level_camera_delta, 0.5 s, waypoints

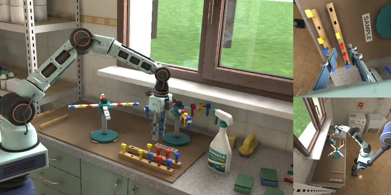R 76 656 1394, -1 100 1, 56 0 83, 36. Base. Camera 1695, 1 33 94, 100 -4 0

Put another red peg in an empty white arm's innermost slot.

R505553492500499499500
